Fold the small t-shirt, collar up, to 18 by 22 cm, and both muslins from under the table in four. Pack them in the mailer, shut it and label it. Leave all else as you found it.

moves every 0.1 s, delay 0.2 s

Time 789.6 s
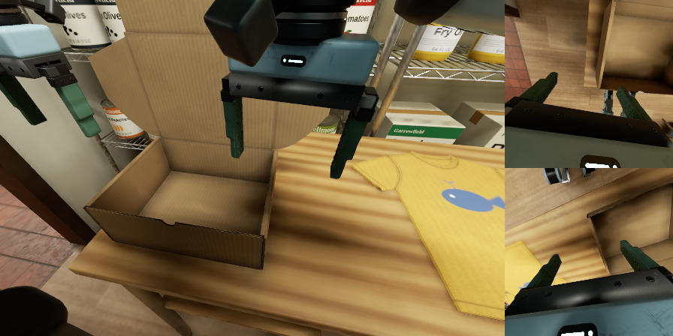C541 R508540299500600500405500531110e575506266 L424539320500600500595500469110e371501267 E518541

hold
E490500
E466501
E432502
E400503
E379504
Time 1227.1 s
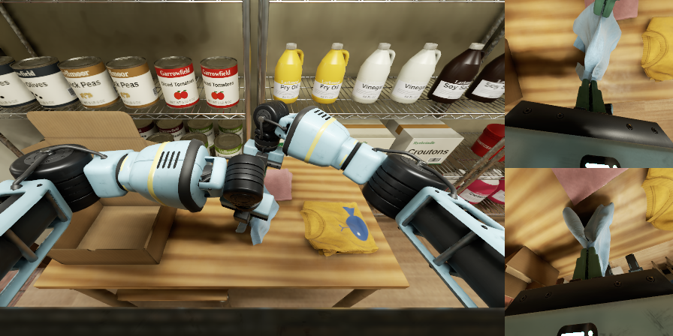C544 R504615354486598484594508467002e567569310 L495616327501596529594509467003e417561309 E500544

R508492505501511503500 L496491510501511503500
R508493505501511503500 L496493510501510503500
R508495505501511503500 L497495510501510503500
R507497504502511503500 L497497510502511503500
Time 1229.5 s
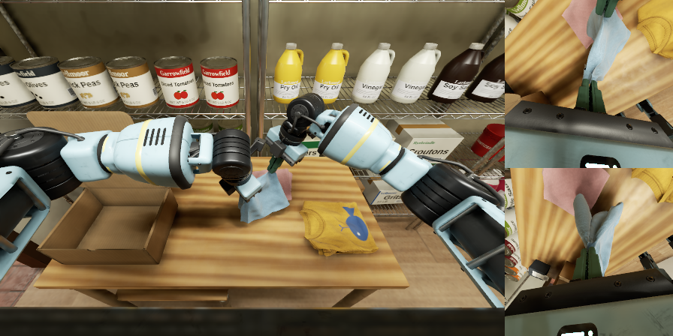C544 R514609360469595506563525426002e586572305 L491609342506593537563525426003e412553308 E500544

R506498504503511503500 L500498513504511502500
R506499504503511502500 L500499513503510503500
R506500504503510502500 L501500513503510503500
R506499505503510503500 L502500513503511502500
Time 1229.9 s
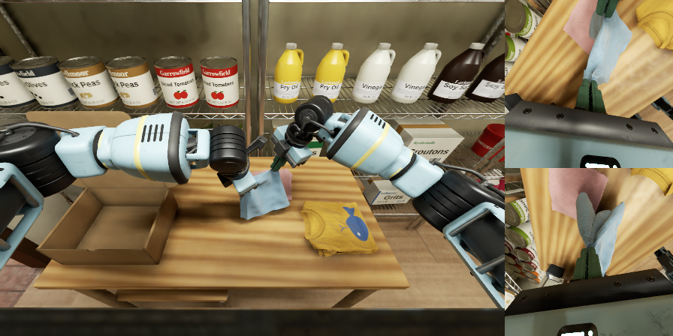C544 R516608362467593516549531418002e590573303 L491608347508591540549532419003e412552308 E500544

R506500505503511502500 L502500514503511502500
R506500505504511501500 L502499514504511501500
R505500505504510501500 L503499514504511501500
R505500505504510501500 L502500515504510501500
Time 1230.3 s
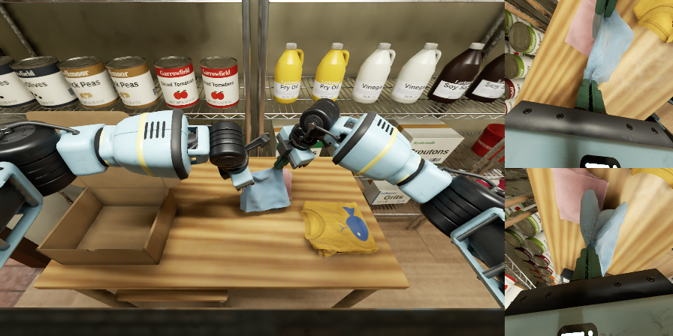C544 R519608364468591525534536413002e594575301 L491608353512589543534537414003e412551308 E500544

R505499506504511501500 L503500515505510501500
R506500506504511501500 L503500515505511501500
R506500505504511501500 L503500516504511501500
R505500505505511501500 L503500517504510501500
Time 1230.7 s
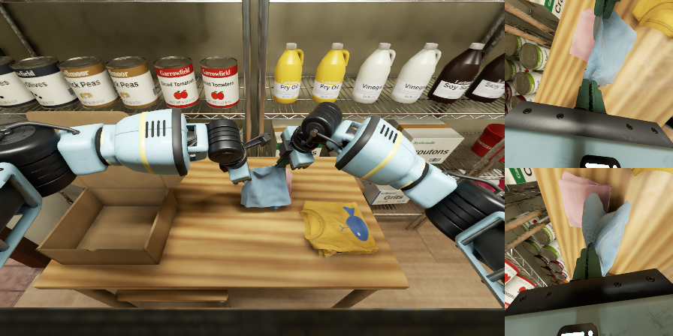C544 R521608366471589536520542412002e595576300 L493608360518587547520543412003e411552308 E500544

R505500505505510501500 L504500516504510500500
R505500506504510501500 L504500516504511500500
R504500505503509501500 L503500513504509501500e502498500
R502501503502506500500 L502500510503506501500e502497500
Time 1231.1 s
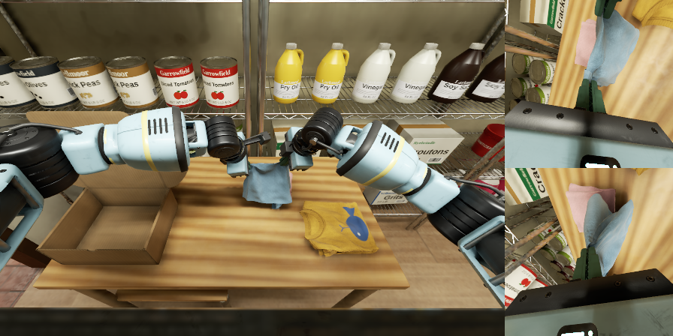C544 R523608369476586546506548412002e597578299 L494608367524584548506548413003e412553308 E500544

R501501501501503500500
R501501500
L500500500
hold
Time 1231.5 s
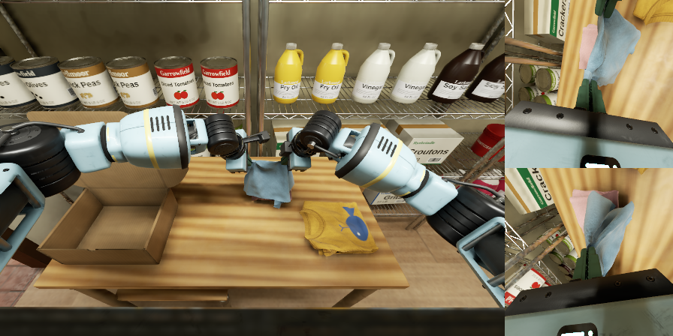C544 R524608370479585548500550413002e596578299 L494609370526583549500551414003e412552308 E500544

hold
hold
hold
hold
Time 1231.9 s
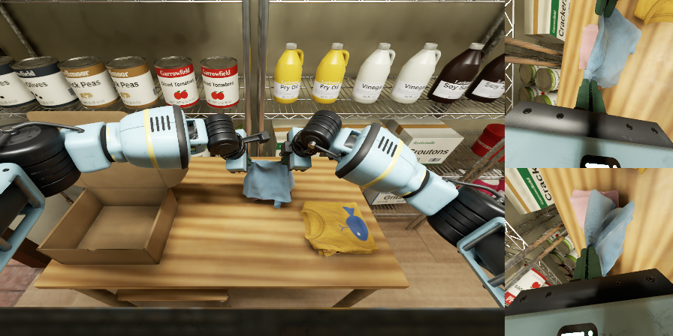C544 R524608370479585548500550413002e596578299 L494608370526583549501551414003e412552308 E500544

hold
hold
hold
hold
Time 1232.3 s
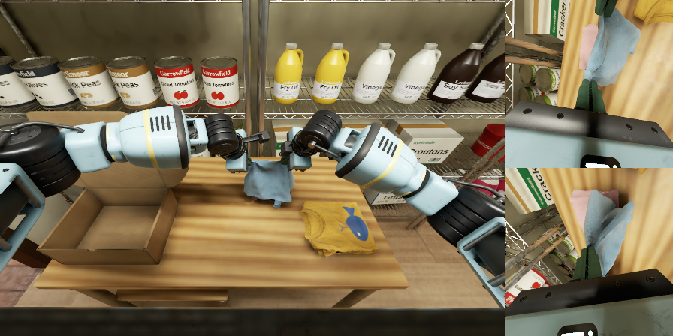C544 R524608370479585548500550413002e596578299 L494608370526583549501551414003e412552308 E500544

hold
hold
hold
hold
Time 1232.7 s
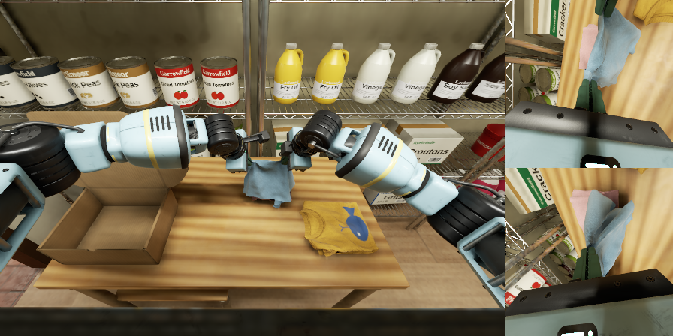C544 R524608370479585548500550413002e596578299 L494608370526583549501551414003e412552308 E500544

hold
hold
hold
hold
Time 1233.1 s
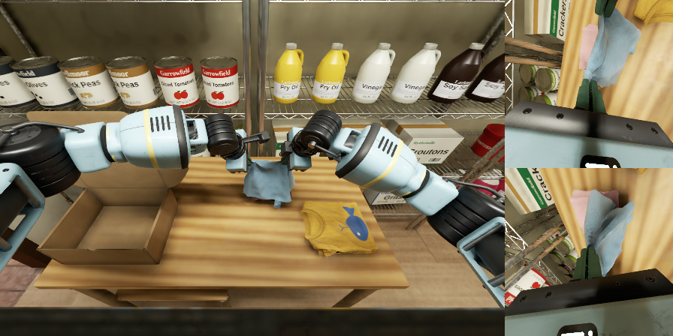C544 R524608370479585548500550413002e596578299 L494608370526583549501551414003e412552308 E500544

R500500499499498500500 L501500496499498500500
R501500497498494499500 L502500491498495499500
R503499495497491499500 L503499485496491499500
R504499493495489499500 L504500481495488499500
R503499492495488499500 L506500479495488499500
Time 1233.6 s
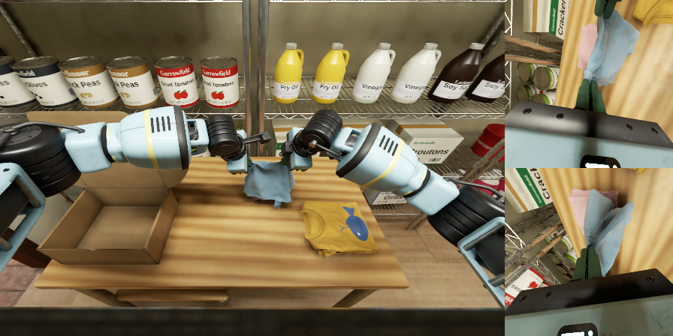C544 R524608369477586545506548412002e598577298 L495608367524584549505549413003e413552308 E500544

R503500492495487499500 L506500479495488499500
R503500493495487499500 L506500480494487498500
R503500493494488499500 L506500481494487498500
R503500493494488498500 L506501482495488499500e510497503
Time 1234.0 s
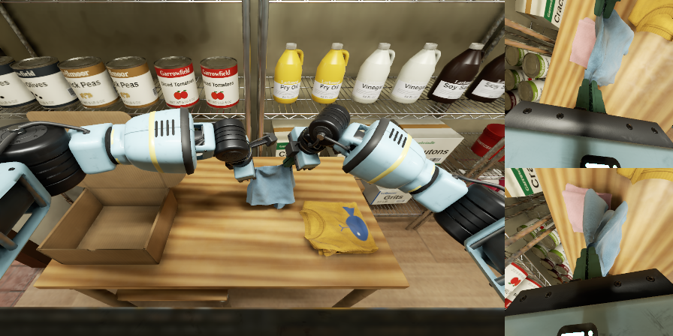C544 R526608365471589534523541412002e599576298 L497608358517587546522542412003e416552309 E500544

R503500493495487498500 L507500481495488499500
R503501492495487498500 L507500482495487499500
R503500493495488498500 L508500483495487498500
R502501493495488497500 L509501482495488497500
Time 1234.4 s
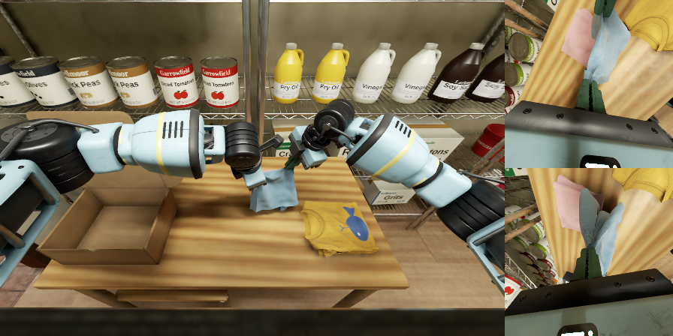C544 R527608362468592521540533415002e599574299 L500608350511590542540534415003e420551310 E500544

R502501494496487497500 L510502483495488497500
R503502494496487496500 L510502483496488496500
R504502494496488496500 L511502484496487496500
R503502494496488496500 L511502484496487496500
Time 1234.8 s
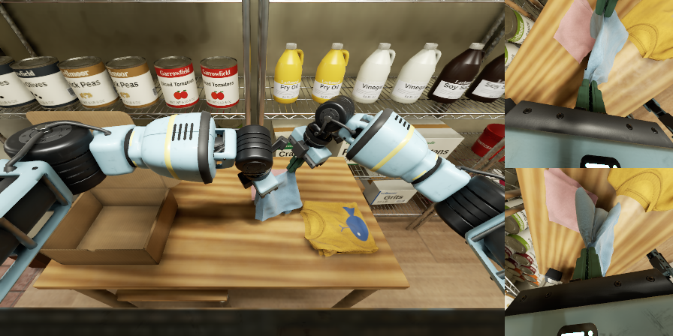C544 R528608359469595509557526422002e597572300 L504609343507593537556526422003e425553311 E500544

R503502494496487496500 L512502484496488496500
R503503494496487496500 L512502485496488496500
R503503494496488496500 L513503486496488496500
R503502495496488496500 L513503487496488497500e513503500
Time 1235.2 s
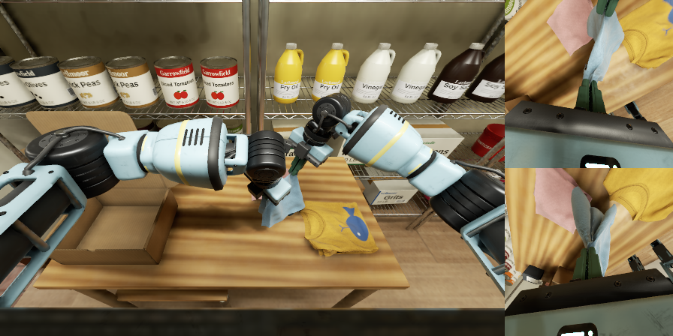C544 R530609357474597497572517432002e594570302 L509610336507594533571518432003e430556311 E500544

R503502495496487496500 L513503487496487496500e513503500
R502503495497487496500 L513502488497487496500
R502503495498488496500 L514503489497487496500
R502502495499488496500 L516502490498488496500
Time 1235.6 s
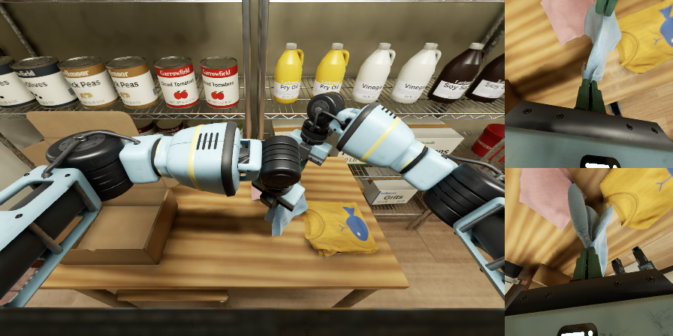C544 R531611354481597488584509446002e591569304 L515611330506596529584510447003e435558311 E500544

R502503495499487496500 L518503490499487496500
R502504495498487496500 L519503490499487496500
R502503495499488496500 L518503491499488496500
R501502497499492498500 L511502495499493497500
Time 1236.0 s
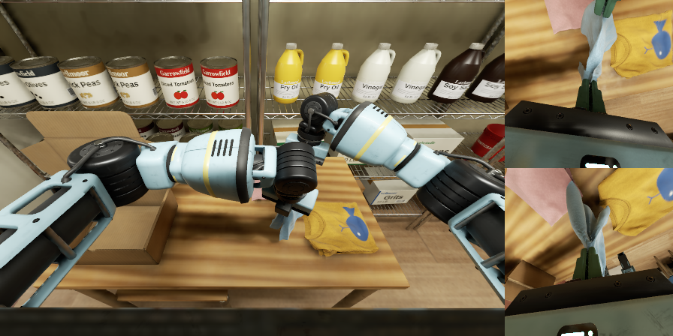C544 R532612352489598483593503463002e588568305 L522612326506596527593504463003e443561310 E500544

R501500499500497499500 L504501498
hold
R500500500500500500500
hold
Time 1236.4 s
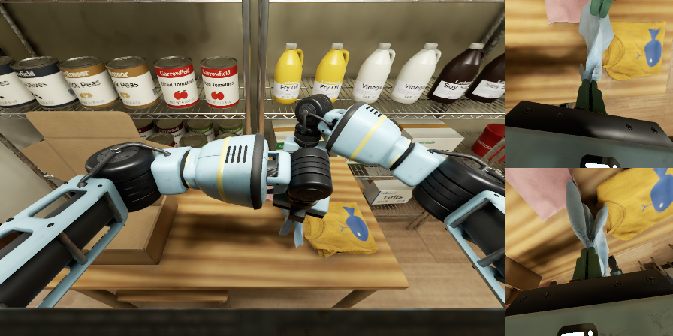C544 R532612351494598481596500472002e588567306 L526613324507596527596501472003e445562310 E500544

R500501499500497499500 L504501498500496499500
R501503497499491497500e498492502 L511502495500491498500
R501504496499488496500 L515504493499488497500
R502505496499487496500e496491503 L514505493499487496500
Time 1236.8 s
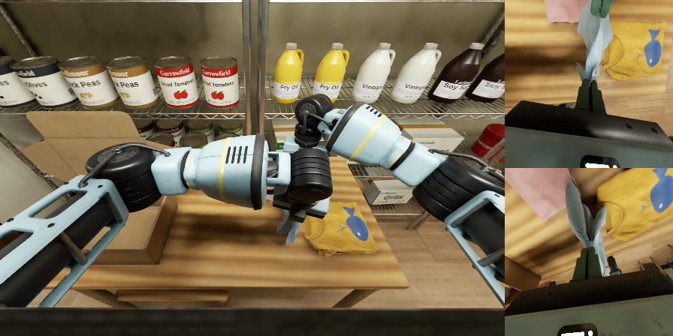C544 R532613351496598481597499475002e587566306 L527613323507596527597500475003e447563309 E500544

R502507496499487496500e496490503 L511507494499487496500
R501506497499487496500e495491503 L507507495499487496500
R498510498499491497500 L501511496499491496500
R493517499499496499500 L494516498500496498500
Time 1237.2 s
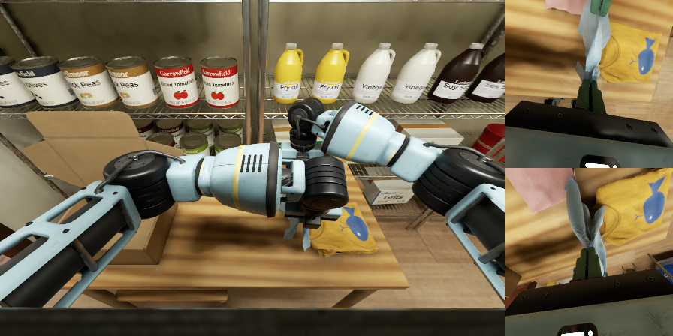C544 R533615349506598479600493494002e585562308 L532616321507596527600494494003e452567308 E500544

R488520500500499500500 L487520500500499500500e488508500
R484520501 L484520501e486507501
R481518500501500501500 L482517501500500501500e484507501
R480517500500500502500 L479516499500500502500e483507500
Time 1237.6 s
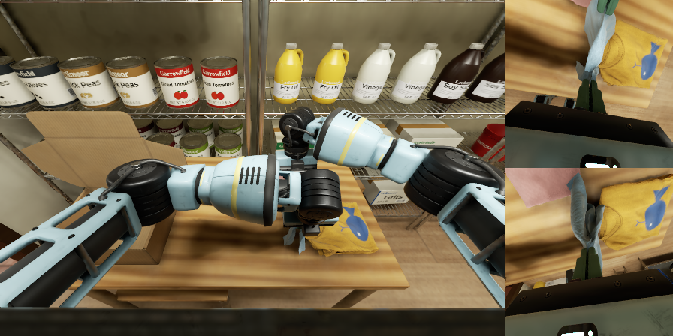C544 R530622349509597479600491500002e580565308 L529623320507596527600492501003e448571308 E500544

R479513500500500503500 L478514500500500502500
R479514500 L479515500500500502500
R480516500500500502500 L480516500499500502500
R480515500 L480515500499500502500
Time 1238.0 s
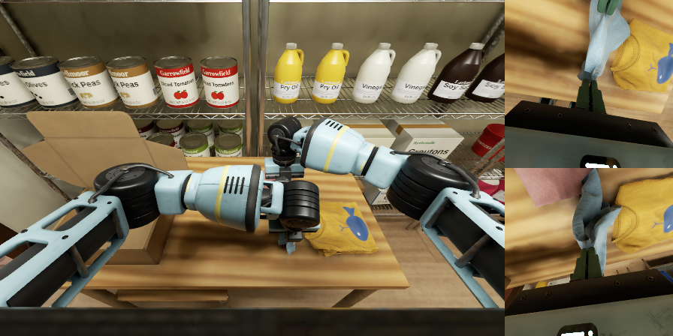C544 R521629349506598479600494500002e573569309 L520629320505596527600495501003e440574308 E500544

R480516500501500502500 L481516500500500502500
R481517500500500502500 L481517500500500502500
R482517500500500502500 L481517500500500502500
R481516500 L482517500500500502500
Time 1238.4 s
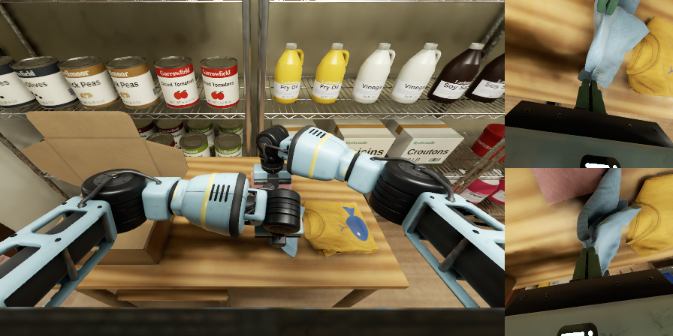C544 R512636349503598479600497500002e566573308 L512636320502596527600497501003e434577307 E500544

R481518500501500502500 L482517500500500502500e487504498
R482518500 L482517500e487503498
R483518500500500502500 L482518500500500502500
R483518500500500502500 L483519500
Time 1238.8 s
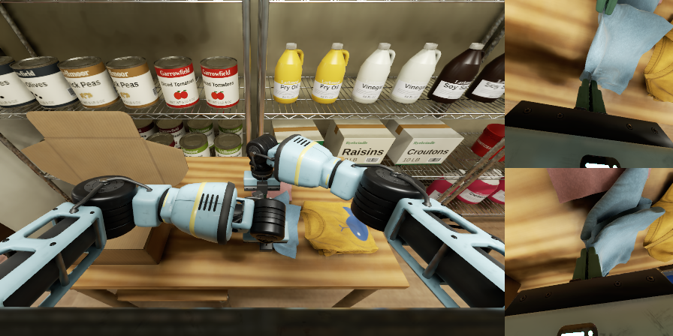C544 R505643349501598479600499500002e557576307 L504644320500596527600500501003e428579305 E500544

R483519500500500502500 L483519500500500502500
R483519501500500502500 L483519500
R486517500 L486517500500500501500
R489513500501500501500 L489513500500500501500
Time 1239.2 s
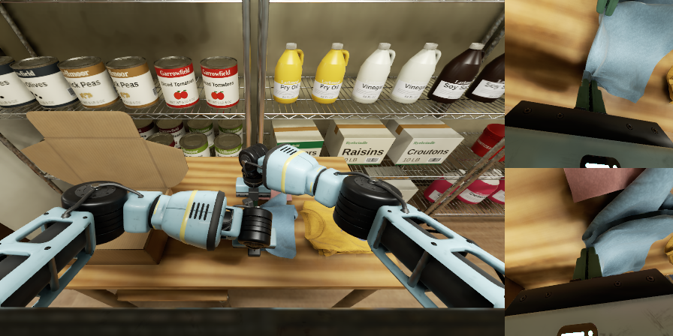C544 R497651349498598479600502500002e547579305 L497652320497596527600503501003e423582303 E500544

R494507501 L494508500500500501500
R497503500 L498503500
R500501500
hold
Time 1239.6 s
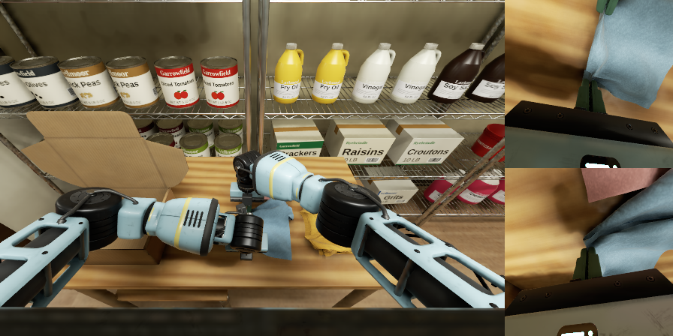C544 R493656349497598479600503500002e542580303 L493657320496596527600504501003e421584302 E500544

hold
hold
R498500500499500500514 L499500500500500500513
R497500500499500500528 L497500500500500500527
R495498500 L495498500
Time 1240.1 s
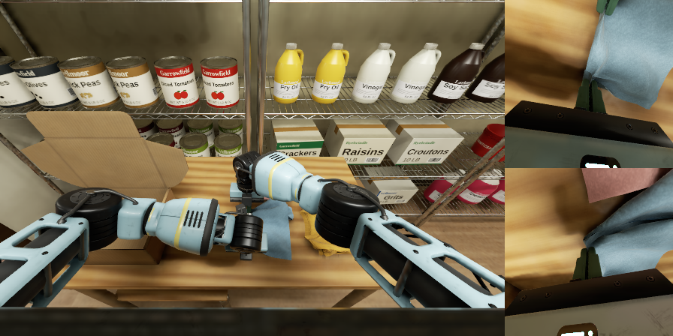C544 R493656349497598479600503500003e541580303 L493656320496596527600504501004e421584302 E500544

R495495500501500500519 L494495500500500500518
R496486500 L496486500e495490503
R499477500500500500500 L498478500e496486505
R503471501 L503472500e500485506
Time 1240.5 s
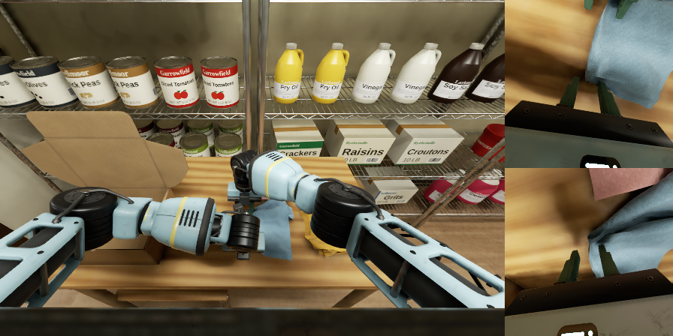C544 R491654349497598479600503500036e541579303 L491654320496596527600504501036e419582303 E500544

R506472499 L506472500
R505481500 L505481500
hold
L500500500
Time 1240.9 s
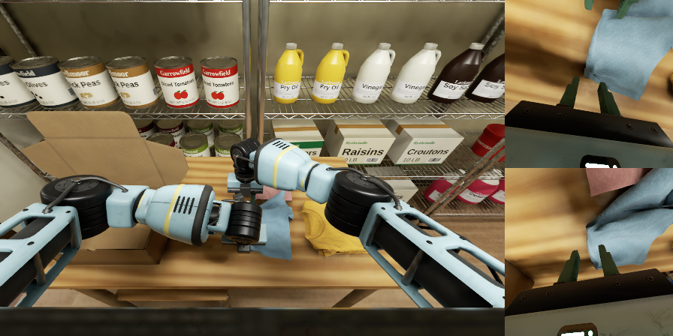C544 R492643349497598479600503500036e547575307 L492643320496596527600504501036e419576305 E500544

R500500500
hold
R502500500 L501500500
R508498502501497500500 L503500500499504501500
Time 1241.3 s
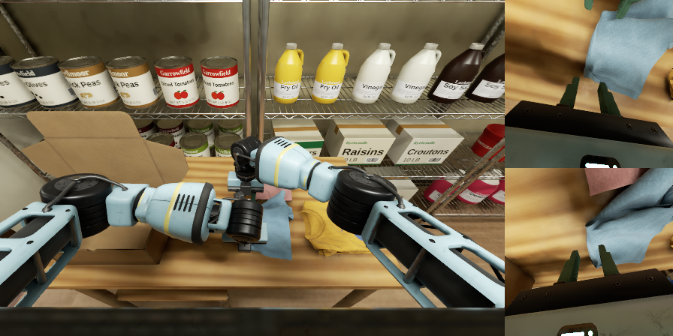C544 R493643349497598479600503500036e548575307 L492643320496596527600504501036e419576305 E500544

R517495504502495500500 L505500500499508501500
R528491506503492501500 L508500500498512502500
R536489507503490501500 L511500500497515503500
R539488507503489501500 L512500500497516503500
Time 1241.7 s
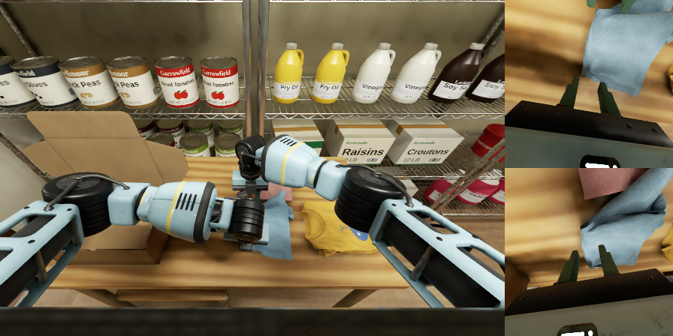C544 R500641350498598481600504507036e556574308 L494643320497597525599506490036e421576305 E500544

R538489506504489501500 L512500499497516503500
R536489506504488500500 L512500499497517503500
R534490505504488500500 L512500499497517503500e512492504
R533491504504489501500 L512500500497517503500
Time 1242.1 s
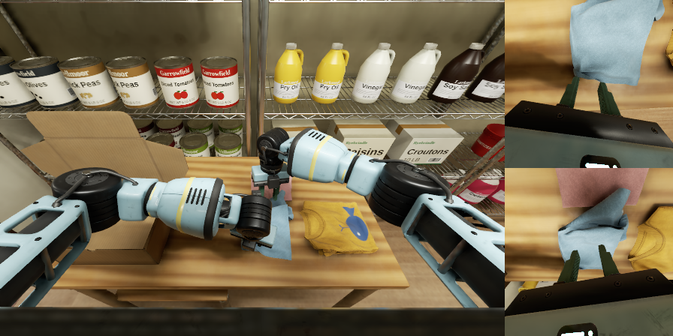C544 R516636353499599487597504524036e572571308 L500643320498598521593509466036e425574307 E500544

R532493503504489501500 L512500500497517503500
R530493502503489500500 L512500500496516503500
R529494501503489500497 L511500500497516503497
R528495500503489501497 L512500500497517502497
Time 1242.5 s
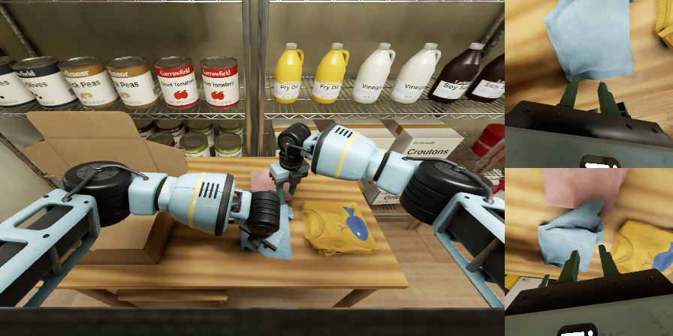C544 R529632355500600493591503541036e585569306 L505643320499599517582511443036e431571308 E500544

R526496498503488501500 L513501499497517502500
R525496497502488500500 L514501499497517502500
R524497496501488500500 L514501499497517502500
R524498496501488500500 L515502500497517501500
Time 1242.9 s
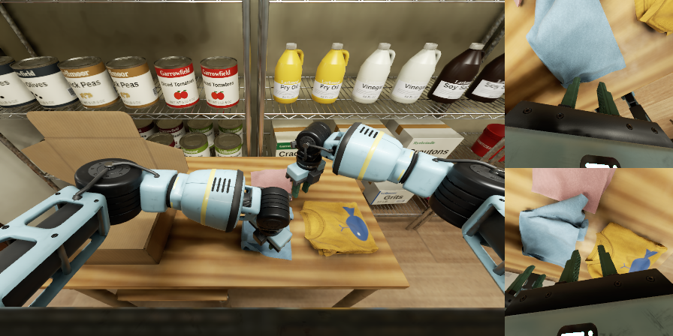C544 R541630354500600497583502556033e596567303 L510643320499599512564510424033e436570309 E500544

R523498495501488500500 L516503500497517501500
R522498495500488500500 L516505499497516501500e517498499
R521498494500488500500 L516506499498517501500
R520498494501488500500 L515506500498517501500
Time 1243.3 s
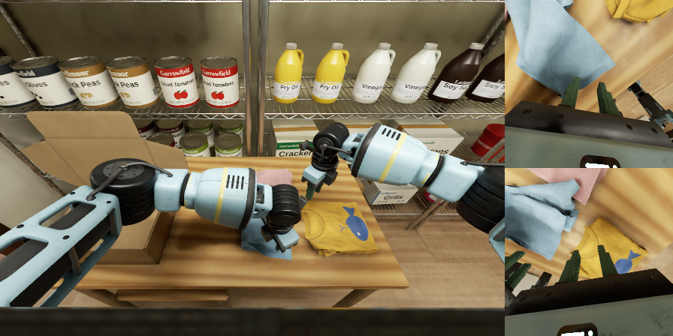C544 R551629352500600498571501570033e604566299 L517645319500600508543507410033e443570308 E500544

R519498494501488500500 L514507499497517501500
R517499493500488500500 L512508499497517501500
R516499493500488500500 L509510500497516501500
R514500493501489500500 L505512500498515501500
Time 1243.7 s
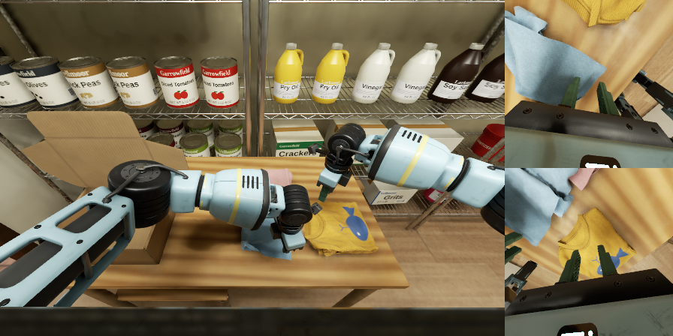C544 R559628350501600499558500582033e611565294 L523648319500600504519504402033e450571307 E500544

R512500492501489500500 L503514500498513501500
R509500491500491500500 L501518500499508501500
R505499492500494500500 L500519500
R502500495 L500512499
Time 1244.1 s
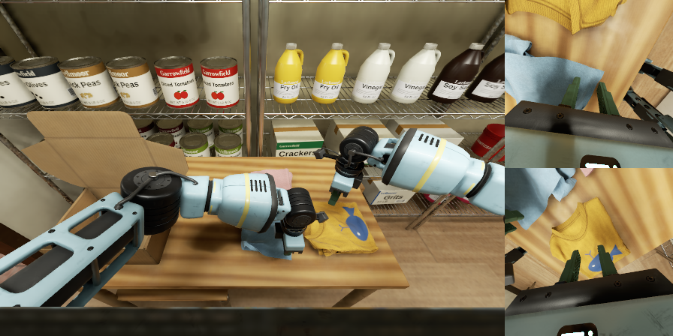C544 R564628346501600500544500590033e616564290 L524654319499600501500501400033e453575305 E500544

hold
L500500500
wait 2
L500502501
L501503502
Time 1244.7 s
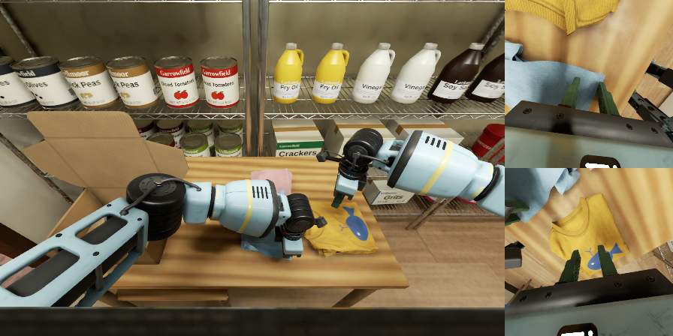C544 R565628345501600500542500591033e617564289 L525657319499600501500501400033e454577305 E500544

L502504501
L501504501
L501504501
L501503501
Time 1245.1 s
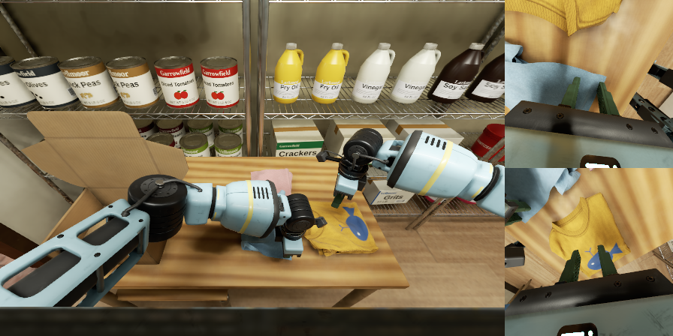C544 R565628345501600500542500591033e617564289 L525658320499600501500501400033e455578304 E500544

L501502501
L501501501500500500497
hold
hold
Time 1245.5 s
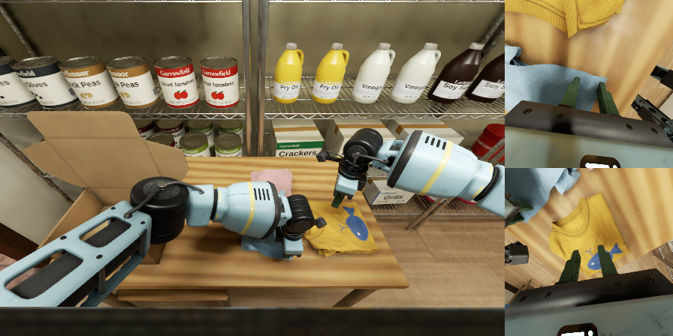C544 R565628345501600500542500591033e617564289 L525660320499600501500501400033e456578304 E500544

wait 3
L500502500500500500503
L500503500
L500504499
L500503500500500500497
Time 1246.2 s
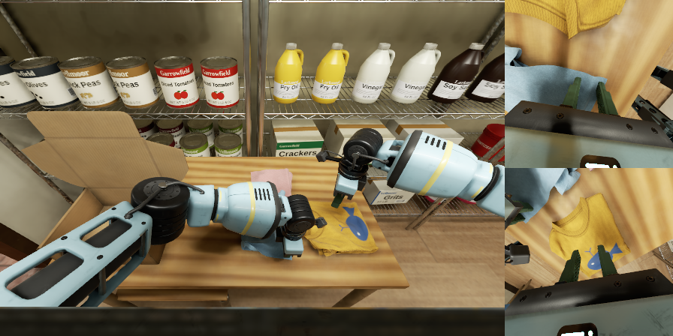C544 R565628345501600500542500591033e617564289 L525660320499600501500501400033e456579303 E500544

L499504500
R500500500
hold
L499503500
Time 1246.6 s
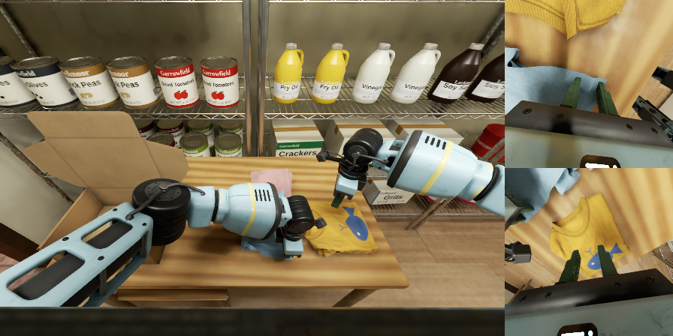C544 R565628345501600500542500591033e617564290 L525661320499600500500500400030e456579303 E500544

hold
hold
L499503500500500500503
hold
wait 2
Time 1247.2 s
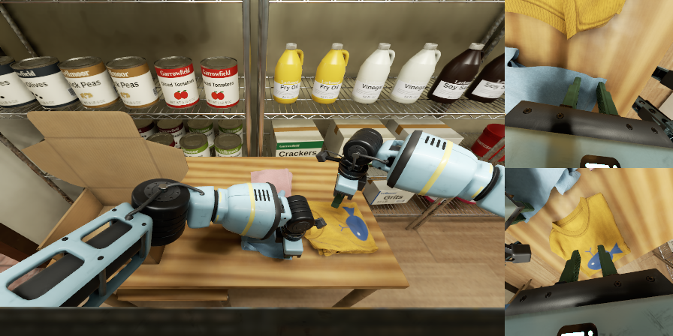C544 R565628345501600500542500591033e617564290 L525661320500600500500500400032e456579303 E500544

hold
hold
L499503500501500500492
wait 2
L499503501500500501500
L499504501500500501493
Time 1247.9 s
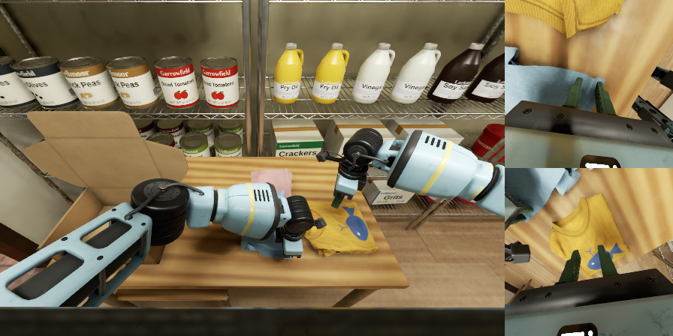C544 R565628345501600500542500591033e617564290 L526661320500600501500501400025e455579303 E500544

hold
hold
hold
L499503501501500500491
hold
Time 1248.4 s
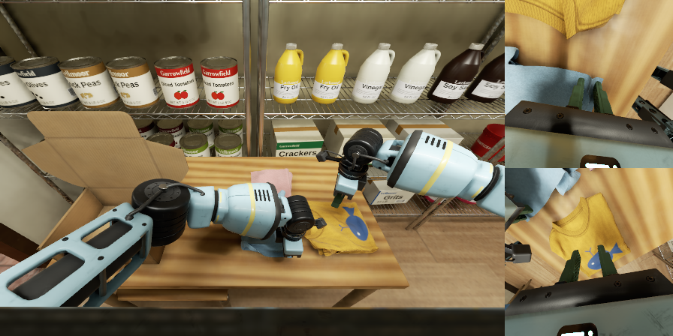C544 R565628345501600500542500591033e617564290 L526661320499600500500500400018e456579303 E500544

hold
L499504501500499501500
L499504501500499501495
hold
